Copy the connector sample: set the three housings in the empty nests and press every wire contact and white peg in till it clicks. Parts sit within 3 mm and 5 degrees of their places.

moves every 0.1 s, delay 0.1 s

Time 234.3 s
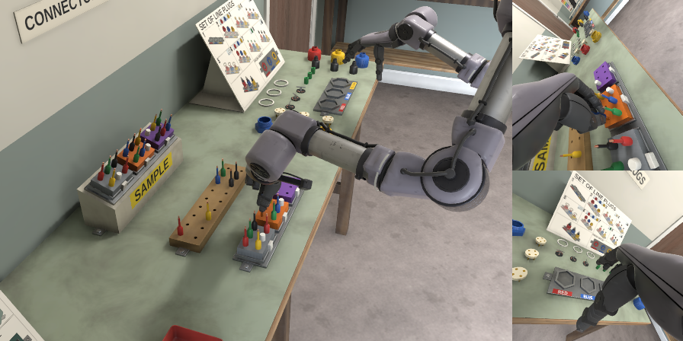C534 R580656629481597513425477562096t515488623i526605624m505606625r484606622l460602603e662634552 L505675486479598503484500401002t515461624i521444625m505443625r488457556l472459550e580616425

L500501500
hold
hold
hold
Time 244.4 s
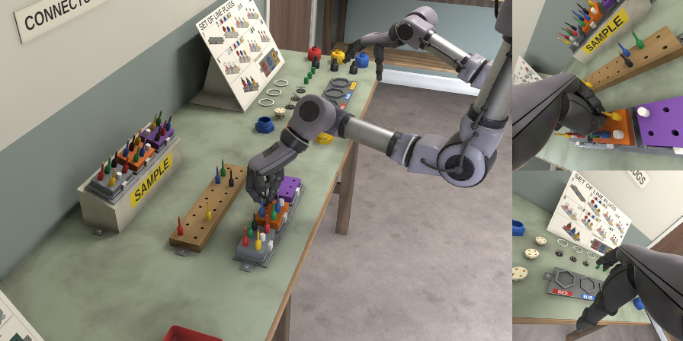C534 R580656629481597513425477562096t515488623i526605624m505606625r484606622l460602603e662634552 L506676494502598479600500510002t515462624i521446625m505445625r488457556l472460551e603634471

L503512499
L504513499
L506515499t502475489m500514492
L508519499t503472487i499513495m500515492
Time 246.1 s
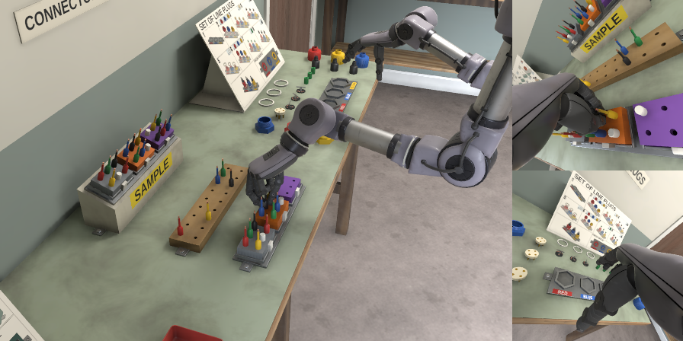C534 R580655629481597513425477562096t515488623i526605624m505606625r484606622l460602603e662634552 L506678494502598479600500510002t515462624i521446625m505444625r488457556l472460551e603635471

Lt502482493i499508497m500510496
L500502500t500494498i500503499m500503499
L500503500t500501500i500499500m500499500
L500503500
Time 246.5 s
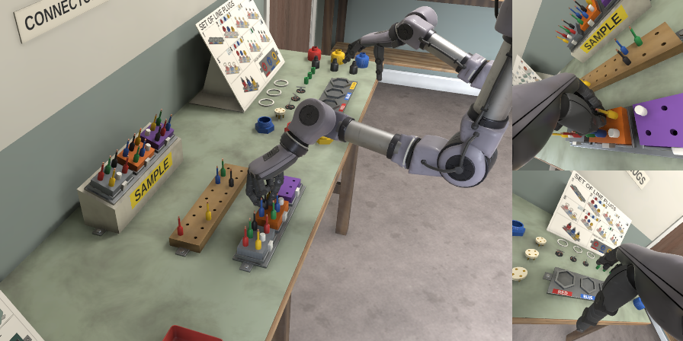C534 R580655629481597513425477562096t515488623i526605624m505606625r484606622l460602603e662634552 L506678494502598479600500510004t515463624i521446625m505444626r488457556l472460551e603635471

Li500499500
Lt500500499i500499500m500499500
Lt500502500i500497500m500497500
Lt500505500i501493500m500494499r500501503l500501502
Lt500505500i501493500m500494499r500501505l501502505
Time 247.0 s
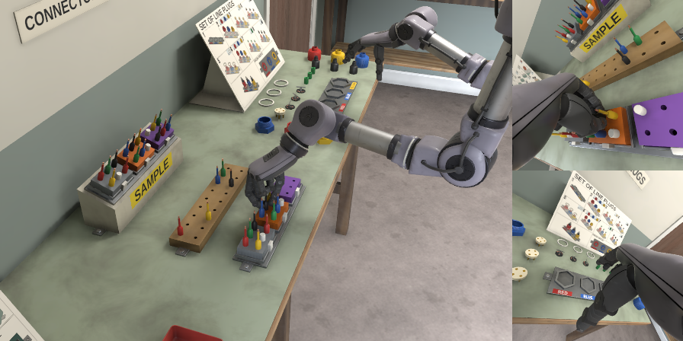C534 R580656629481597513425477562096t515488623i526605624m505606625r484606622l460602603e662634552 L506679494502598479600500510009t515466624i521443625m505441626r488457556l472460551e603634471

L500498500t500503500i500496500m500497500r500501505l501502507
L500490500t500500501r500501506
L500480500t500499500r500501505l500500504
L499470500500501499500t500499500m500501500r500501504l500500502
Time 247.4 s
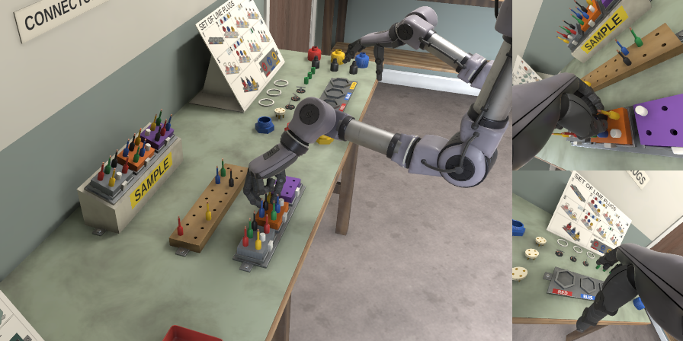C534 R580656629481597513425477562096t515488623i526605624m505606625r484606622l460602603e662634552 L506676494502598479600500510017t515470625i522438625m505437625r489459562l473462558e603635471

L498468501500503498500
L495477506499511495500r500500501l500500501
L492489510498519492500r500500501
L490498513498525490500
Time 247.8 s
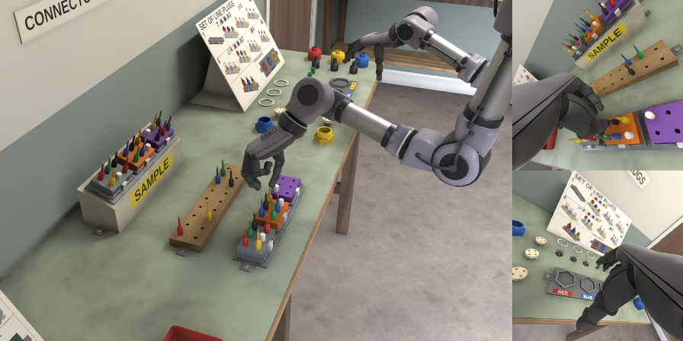C534 R580656629481597513425477562096t515488623i526605624m505606625r484606622l460602603e662634552 L505666495504597478600496500016t515469624i522438625m505438625r489460565l473462559e600634471

L490502513499527490500
L490503513500528492500
L490503513500529493500
L490503514501529494500
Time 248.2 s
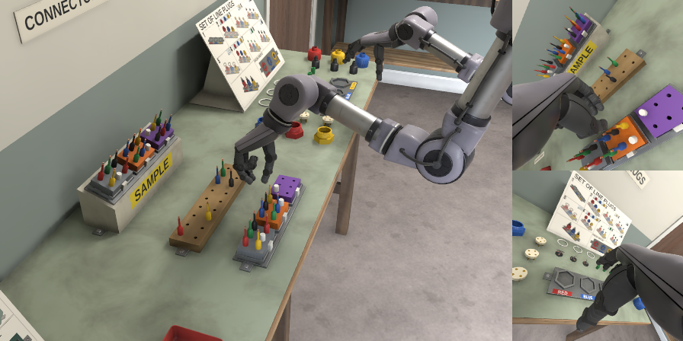C534 R580656629481597513425477562096t515488623i526605624m505606625r484606622l460602603e662634552 L501666500507596474591483463016t515469624i522438625m505438625r489460566l473462560e591632470

L489502514502529495500
L489502513503529497500
L489501513503529499500
L490500513504529500500
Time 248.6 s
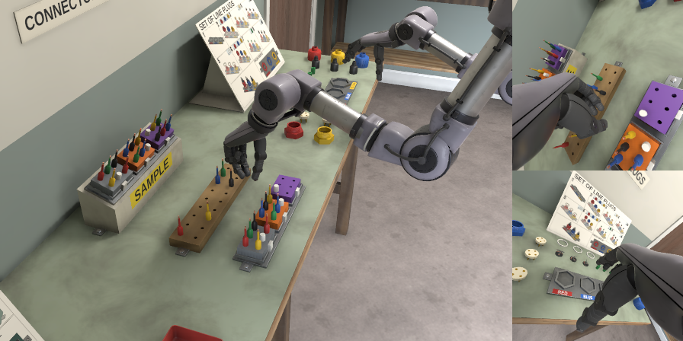C534 R580656629481597513425477562096t515488623i526605624m505606625r484606622l460602603e662634552 L496667506502597474567479429016t515469624i522438625m505438625r489460566l473462560e583630468

L489499514505528501500
L488498514507528502500
L488499514508528504500
L488499513509527505500
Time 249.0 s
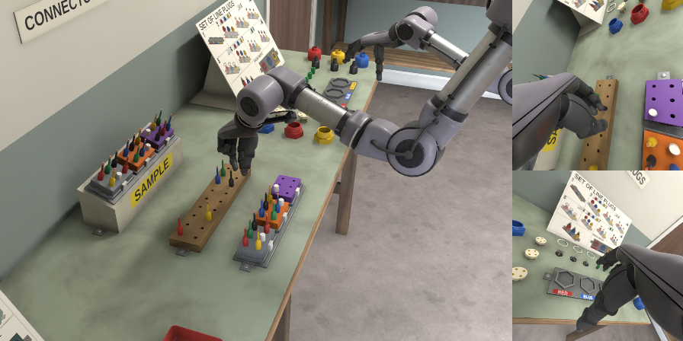C534 R580656629481597513425477562096t515488623i526605624m505606625r484606622l460602603e662634552 L491667512491598483535487407016t515469624i522438625m505438625r489460566l473462560e576626467

L488501513509525506500
L490506510507519506500
L494514507505512504500
L498522503503506502500
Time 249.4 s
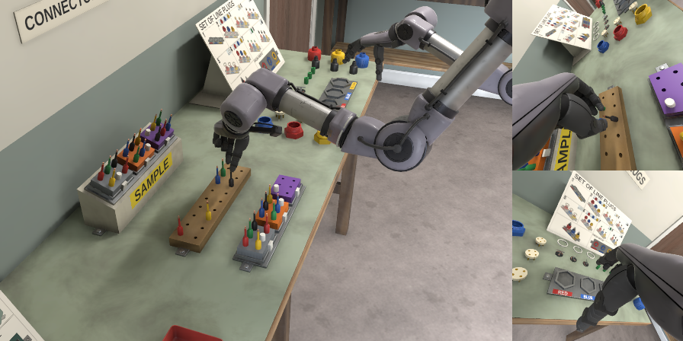C534 R580655629481597513425477562096t515488623i526605624m505606625r484606622l460602603e662634552 L486669517480598497505498400016t515469624i522438625m505438625r489460566l473462560e569623465

L499525501
L500524500
L500521500
L500513500
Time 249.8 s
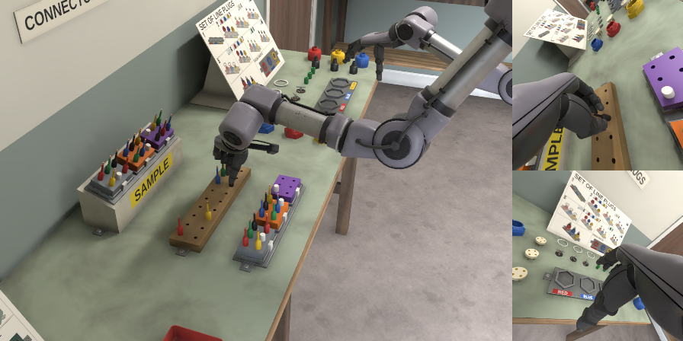C534 R580656629481597513425477562096t515488623i526605624m505606625r484606622l460602603e662634552 L486678518479598500501500400016t515469624i522438625m505438625r489460566l473462560e569623467

L500504500
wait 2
Lt500499500m500502500
Lt500496500i500503500m500505500
Lm500505500
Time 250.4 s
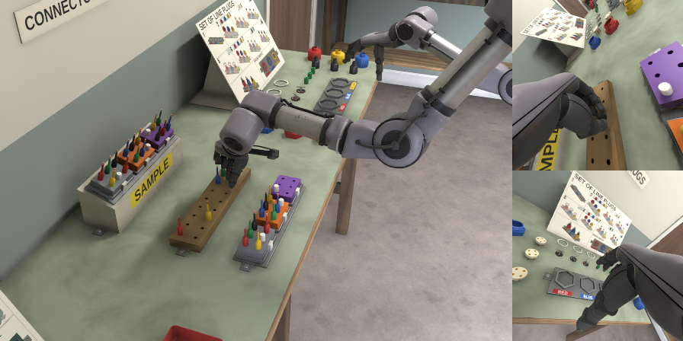C534 R580656629481597513425477562096t515488623i526605624m505606625r484606622l460602603e662634552 L486680518479598500501500400016t515469624i522438625m505438625r489460566l473462560e569623468

Lt500496500i500503500m500505500
Lt500496500i500504500m500505500
Lt499500500m500503500
Lt500501500i500504501m500500499
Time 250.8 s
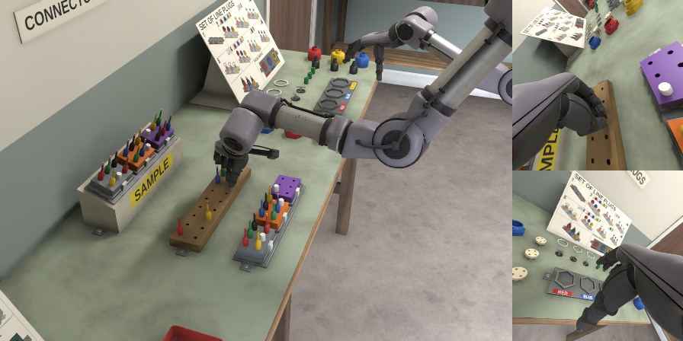C534 R580656629481597513425477562096t515488623i526605624m505606625r484606622l460602603e662634552 L486680518479598500501500400008t515465625i521441625m505443626r489460566l473462560e569623468

Li500504500
hold
Lt501486496i500505498m500507498r500500499l500500499
Lt502477492i499509496m500512496r500500497l500500497
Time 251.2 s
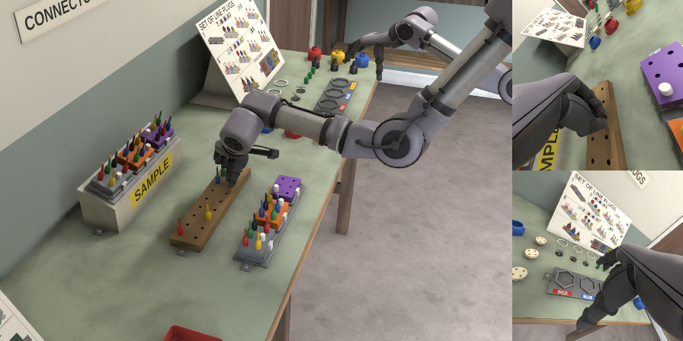C534 R580656629481597513425477562096t515488623i526605624m505606625r484606622l460602603e662634552 L486680518479598500501500400008t515467625i521444626m505443625r489460566l473462560e569623468

Lt502480493i499508496m500510496
L500499500t502479491i499510495m500511494r500500497
L500492500t502476489i499511495m500513493r500500497l500500498
L501485499t502476490l500500498
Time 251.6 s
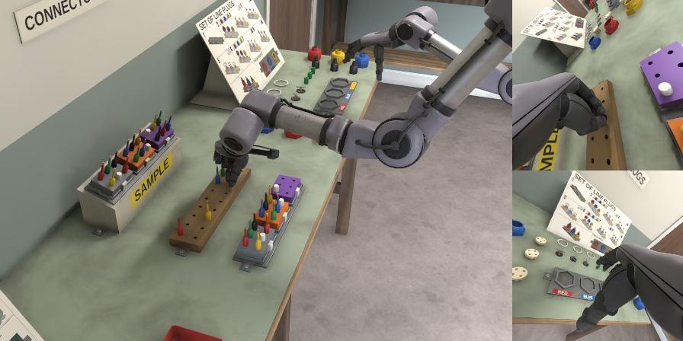C534 R580656629481597513425477562096t515488623i526605624m505606625r484606622l460602603e662634552 L486680518479598500501500400003t515463624i521445625m505445625r489460563l473462557e569623468

L505479496500502500500r500500497l500500498
L513478493501506500500r500499497l500500498
L529479488501511500500
L542481483500516500500t503473488i499512495m500515492r500499497l500499498
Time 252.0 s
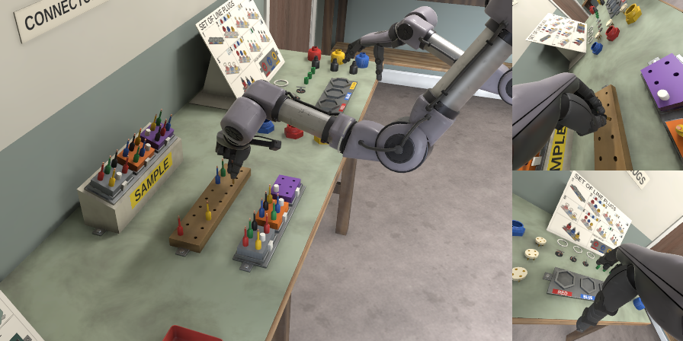C534 R580655629481597513425477562096t515488623i526605624m505606625r484606622l460602603e662634552 L488673517479598501498501400003t515463624i521445625m505445625r489459559l473462554e570623463

L552485482500519500500t503470486i499514494m500517491l500499498
L554489484500520500500t504467483i499516492m500518489r500499498
L552495487500519499500l500499498
L544501490500516498500i499516493r500499499
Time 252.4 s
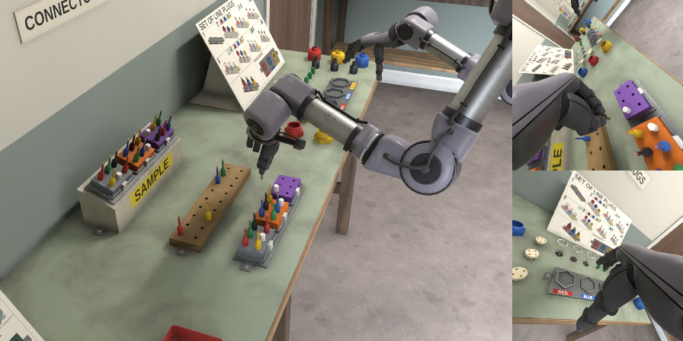C534 R580656629481597513425477562096t515488623i526605624m505606625r484606622l460602603e662634552 L507666510478597506474500403002t516462624i521446625m505445625r488458556l473461552e579625447

L527510494500511499500l500499499
L511516497500505499500
L502514500
L500508500
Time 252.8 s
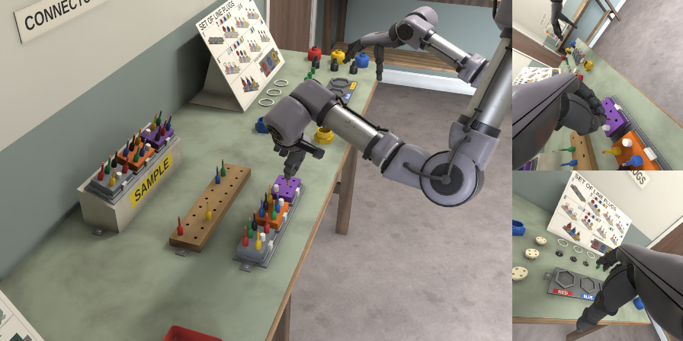C534 R580656629481597513425477562096t515488623i526605624m505606625r484606622l460602603e662634552 L520669507480598509459500409002t516462624i521446625m505445625r488457556l472460551e585626441

L500503500t503468484m500519489
hold
hold
L500504500
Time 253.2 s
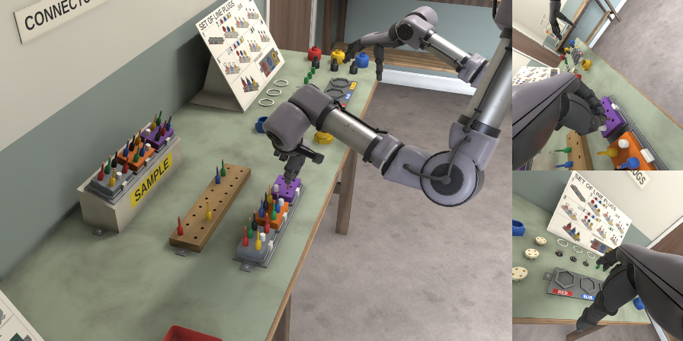C534 R580656629481597513425477562096t515488623i526605624m505606625r484606622l460602603e662634552 L520671508481598509459501409002t515462624i521446625m505445625r488457556l472460551e586626442

L500508500
L500509500
L499507501
L499506500
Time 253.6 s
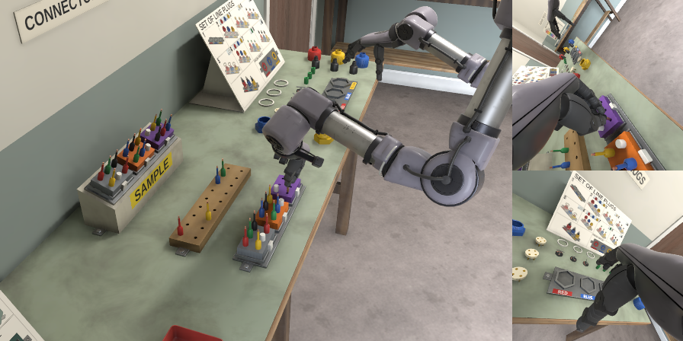C534 R580656629481597513425477562096t515488623i526605624m505606625r484606622l460602603e662634552 L520674508481598509459501409002t515462624i521446625m505445625r488457556l472460551e586627443

L500505500
L500503500
L500501500
hold
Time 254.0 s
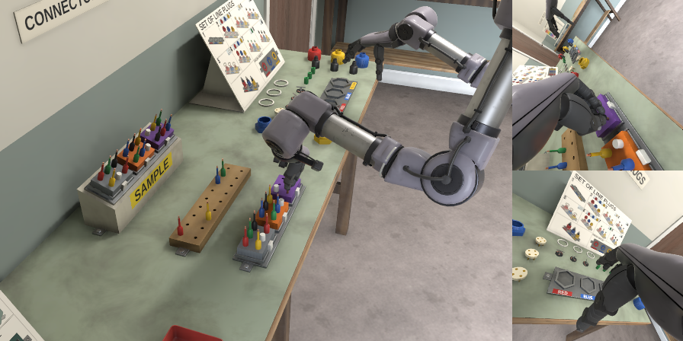C534 R580656629481597513425477562096t515488623i526605624m505606625r484606622l460602603e662634552 L520676508481598509459501409002t515462624i521446625m505445625r488457556l472460551e586627444

hold
L500505500
L501509499
L502512498
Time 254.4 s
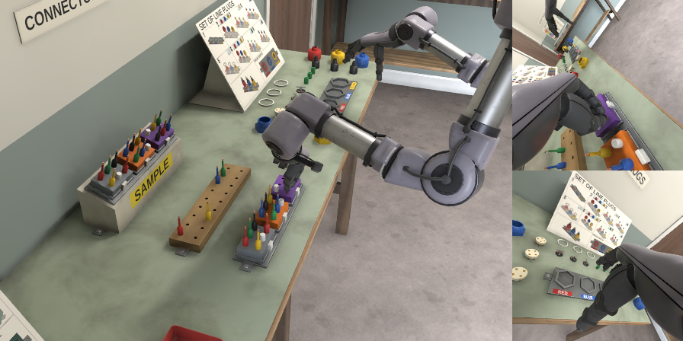C534 R580656629481597513425477562096t515488623i526605624m505606625r484606622l460602603e662634552 L520677508481598509459501409002t515462624i521446625m505445625r488457556l472460551e587627444

L503513496
L504515495t503469484i499515493m500520488
L506519494t504467483i499516493m500517491
L506519494
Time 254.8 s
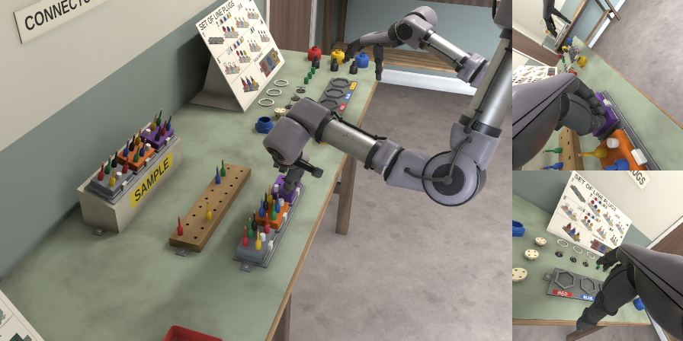C534 R580655629481597513425477562096t515488623i526605624m505606625r484606622l460602603e662633552 L520679507480597510459501409001t515462623i521446624m505445625r488457556l472460551e588627444

hold
hold
hold
L502507499
L500500502
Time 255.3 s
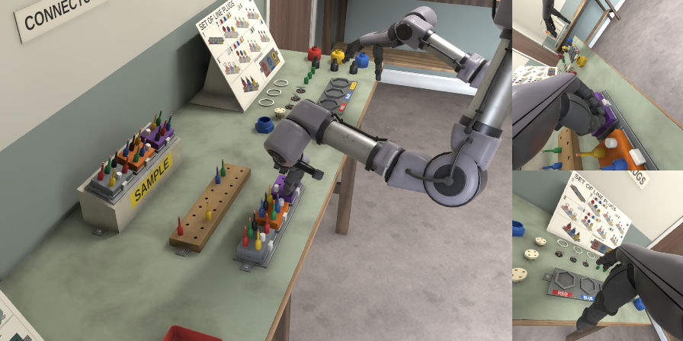C534 R579656629481597513425477562096t515488623i526605624m505606625r484606622l460602603e662633552 L520680507480597511459501409001t514461623i521447624m505443625r488457556l472460551e588627444

L499497502
L499496502
Lt504471486i499513494m500517491
L500498501t503478491i499509496m500514493l500499500
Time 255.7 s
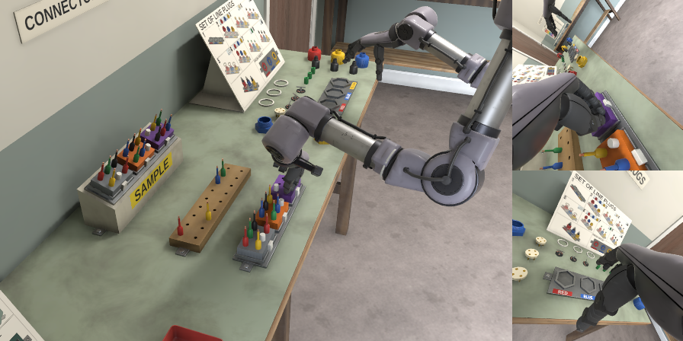C534 R580656629481597513425477562096t515488623i526605624m505606625r484606622l460602603e662634552 L520678507481598509459501409001t515461623i521447624m505443626r488457556l472460551e587628445

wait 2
Lt503477490
hold
L500501500t501488496i500505498m500508497
L500503500t500501500i500501500m500501500
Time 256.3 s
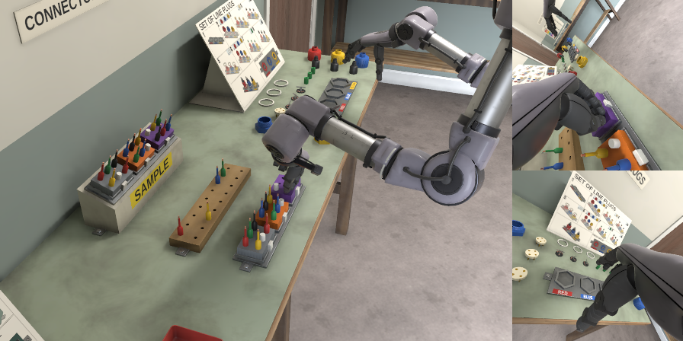C534 R580655629481597513425477562096t515488623i526605624m505606625r484606622l460602603e662634552 L520678508481598509459500409002t515461623i521446625m505443626r488457556l472459551e587628445

Li500499500m500499500
L500502501
Lt500500499i500499500m500499500
Li500499500m500499500
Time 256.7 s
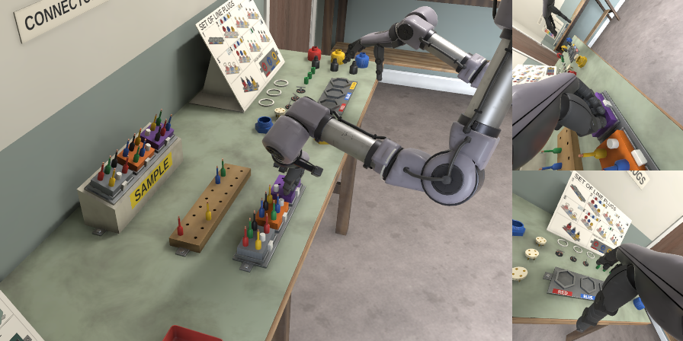C534 R580656629481597513425477562096t515488623i526605624m505606625r484606622l460602603e662634552 L520679507481598509459501409006t515464624i521445625m505442626r488457556l472459551e587628445

Lt500504500i501494500m500494500r500500501
Lt500505500i501492500m500494499r500502505l500502504
Lt500505501m500497499r500503506l501503505
L500494500t500502500i500497500r500503507l501502505
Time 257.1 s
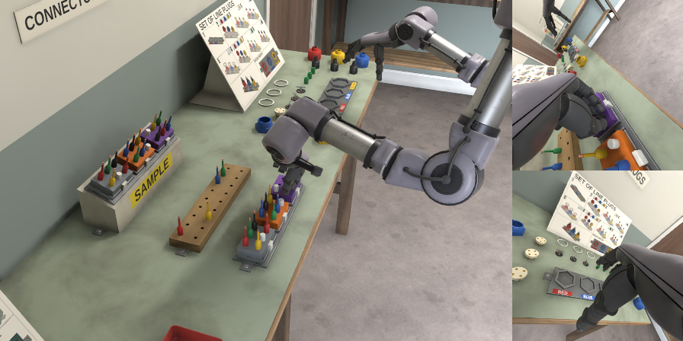C534 R580656629481597513425477562096t515488623i526605624m505606625r484606622l460602603e662634552 L520679508481598509459501409016t515468624i522439625m505437626r488459558l472460553e587628445

L500484499r500501506l500501505
L500473499t500499500
L500467500
L494468499499496500500i500500501l500500501
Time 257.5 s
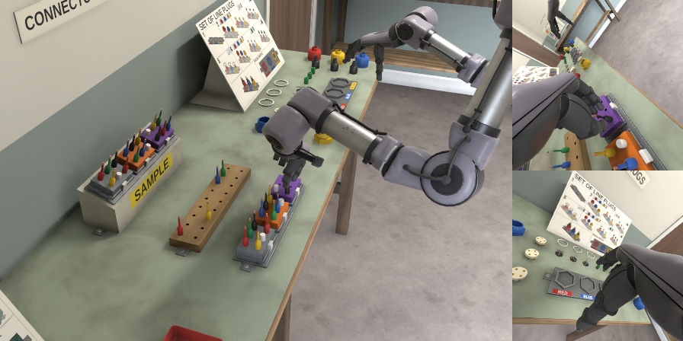C534 R580656629481597513425477562096t515488623i526605624m505606625r484606622l460602603e662634552 L520671508481598509459500409017t515469624i522437625m505437625r489460565l473462558e586627443

L484475496499490499500r500500501
L471485492498482499500
L460496488498475499500
L455505485498472499500
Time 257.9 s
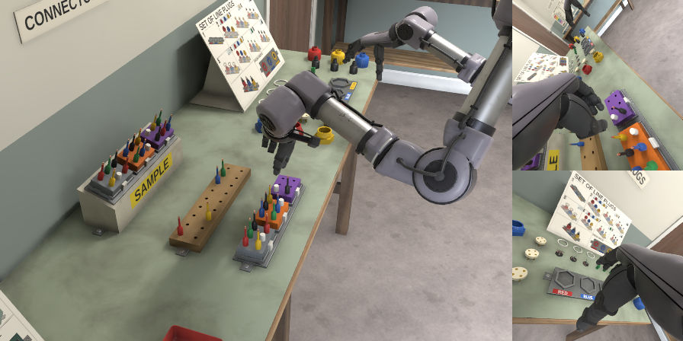C534 R580656629481597513425477562096t515488623i526605624m505606625r484606622l460602603e662634552 L512662505481598503476499403017t515469624i522437626m505437625r489460566l473462559e581623440

L452509482499471500500
L451510479499470501500
L452511477500470501500
L453513475501470502500
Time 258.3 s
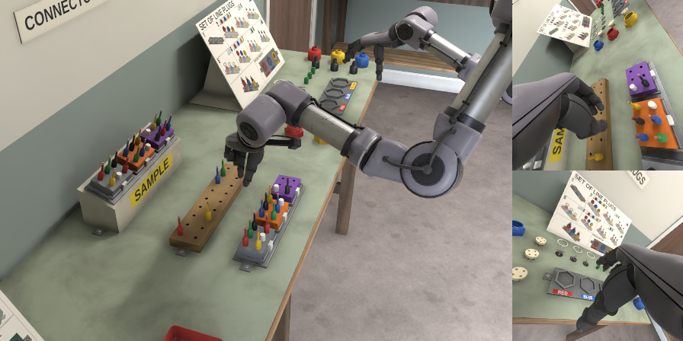C534 R580656629481597513425477562096t515488623i526605624m505606625r484606622l460602603e662634552 L492666497483598494517497401017t515469624i522437626m505437625r489460566l473462559e576621441

L455514474501471503500
L465517478500477503500
L479522486500485503500
L490525493500492502500
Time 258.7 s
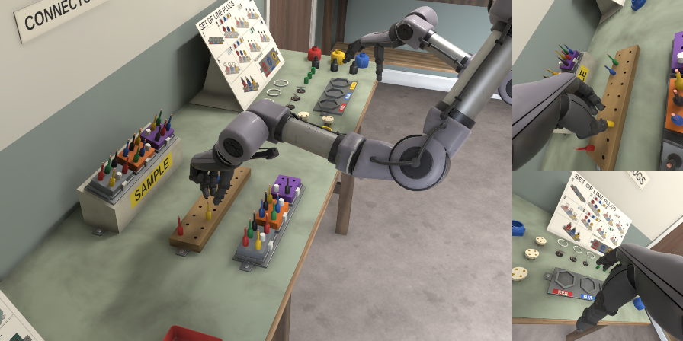C534 R580656629481597513425477562096t515488623i526605624m505606625r484606622l460602603e662634552 L476671488483598490550500414017t515469624i522437626m505437625r489460566l473462559e571620445

L497525497
L499519499
hold
hold
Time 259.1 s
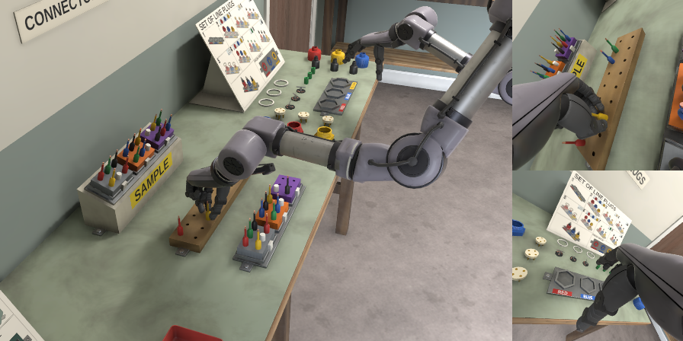C534 R580656629481597513425477562096t515488623i526605624m505606625r484606622l460602603e662634552 L475680486483598489554500416017t515469624i522437626m505437625r489460566l473462559e571621449

hold
L500501500t500497500i500505499m500504500
Lt500496500i499506499m500505500
Lt500496500i499506500m500505500
Lt500496500i500504500m500505500
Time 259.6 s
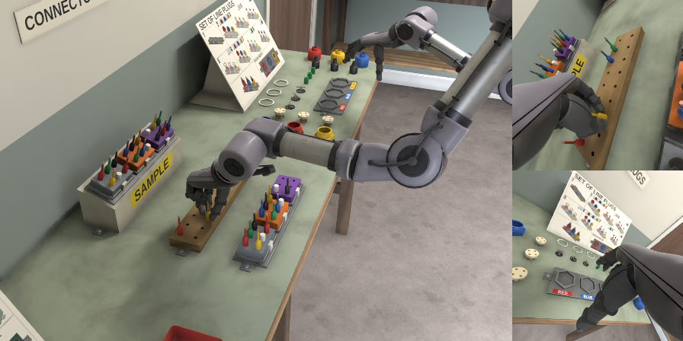C534 R580656629481597513425477562096t515488623i526605624m505606625r484606622l460602603e662634552 L475680486482598489554500416011t515467624i522441625m505440625r489460566l473462559e571621449

Lt500496500i500504500m500505500
Lt500501500i500501500m500505500
Lt501488496i499507498m500505497r500500499
Lt503474489i499513494m500511493r500500497l500500498
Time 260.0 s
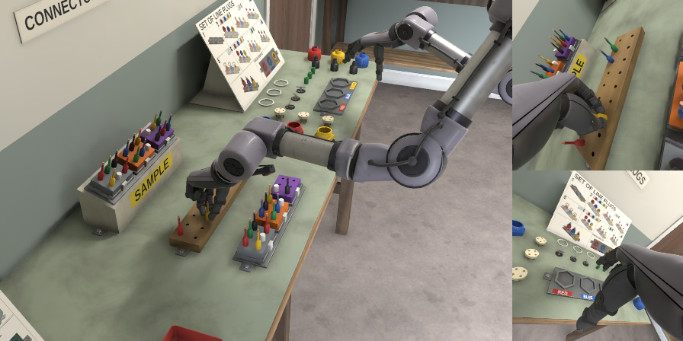C534 R580656629481597513425477562096t515488623i526605624m505606625r484606622l460602603e662634552 L474680486482598489554500416007t515466625i521444626m505444626r489460566l473462559e571621449

Lt503471488i499513494m500511493
Lt503476490i499512495m500510494r500500497l500500497
L500495500t503475490i499513495m500512494r500500497
L500488500t504475489l500500498
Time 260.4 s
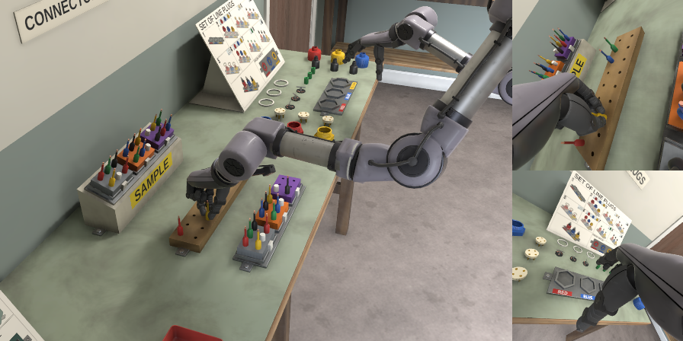C534 R580656629481597513425477562096t515488623i526605624m505606625r484606622l460602603e662634552 L475680486482598489554500416003t515463624i521445625m505445625r489460563l473462557e571621449

L504483504i499515494m500513493r500500497l500500498
L510483511499501500500t504474488r500500497l500500498
L520488523499503499500m500514493l500499498
L532494534499503499500t504473487i499516493r500499497l500499498
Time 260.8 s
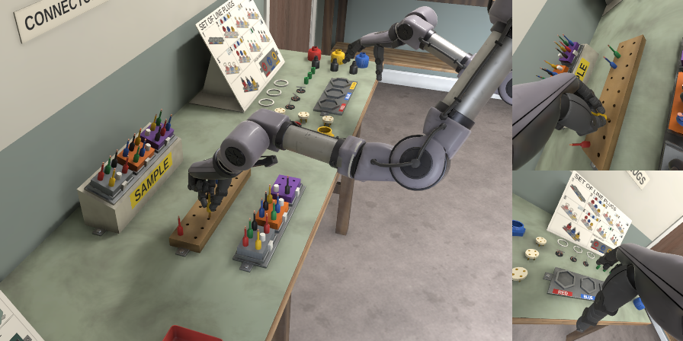C534 R580656629481597513425477562096t515488623i526605624m505606625r484606622l460602603e662634552 L476674488482598489554500416003t515462624i521445625m505444625r489460560l473462554e573622447

L540496541499503499500m500514492l500499498
L544495541t504472487m500515492l500499498
L547491539500500500500t504469485i499518492m500517491r500499499
L549489535501498501500t505468483i498519491m500517490r500498499l500499499
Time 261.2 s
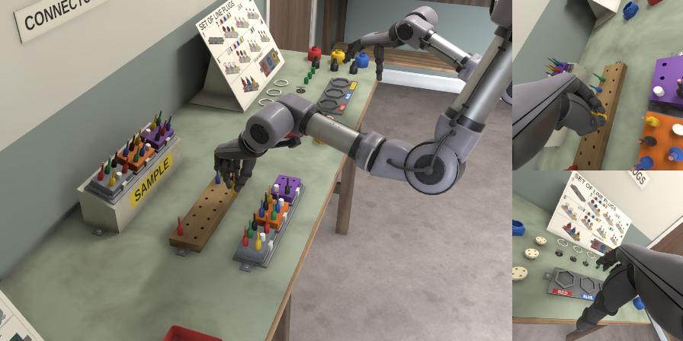C534 R580656629481597513425477562096t515488623i526605624m505606625r484606622l460602603e662634552 L491672503483598488550498414002t515462624i521445625m505444625r488459557l473461552e583628455

L549488529501495500500
L547488523501493500500
L535495515501494500500
L519508507
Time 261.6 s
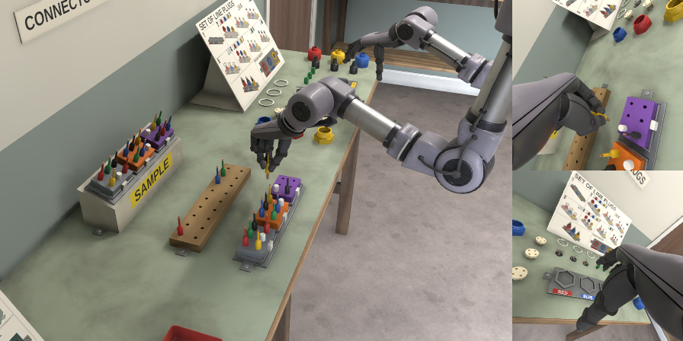C534 R580656629481597513425477562096t515488623i526605624m505606625r484606622l460602603e662634552 L510667515482598488556500417002t515462623i521445625m505444625r488457556l472460551e602634466

L506514501500499499500
L500511500
L500505500
hold
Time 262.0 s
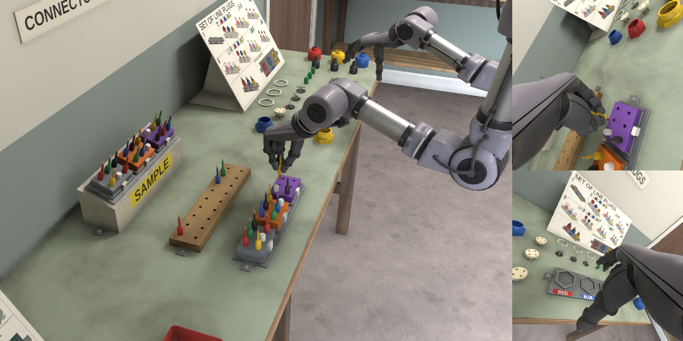C534 R580656629481597513425477562096t515488623i526605624m505606625r484606622l460602603e662634552 L515670517483598488558500419002t515461623i521445625m505444625r488457556l472460551e608635469

hold
L499500500
hold
L500502501
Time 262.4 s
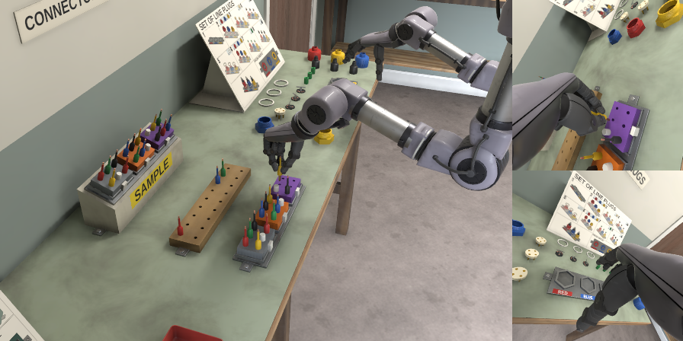C534 R580656629481597513425477562096t515488623i526605624m505606625r484606622l460602603e662634552 L515671517483598488558500419002t515461623i521445625m505444625r488457556l472460551e608635469

L500506501
L500509502
L500508501
L500507500t505469484
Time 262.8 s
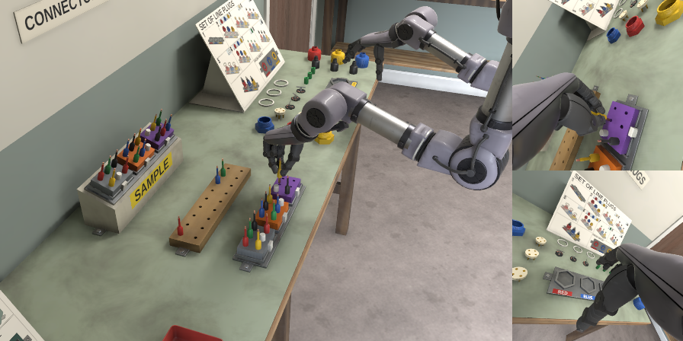C534 R580656629481597513425477562096t515488623i526605624m505606625r484606622l460602603e662634552 L515673518483598488558500419002t515461623i521445625m505444625r488457556l472460551e608635469

L500506500
L500505500
hold
hold
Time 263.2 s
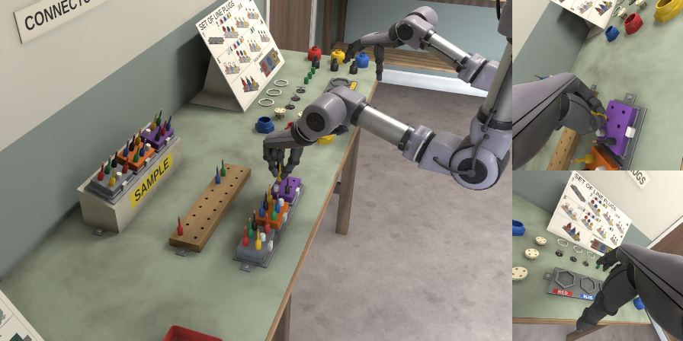C534 R580656629481597513425477562096t515488623i526605624m505606625r484606622l460602603e662634552 L515676518483598488558500419002t515462623i521445625m505445625r488457556l472460551e608635469

hold
L500504500
L501509499
L503513498
L506514498
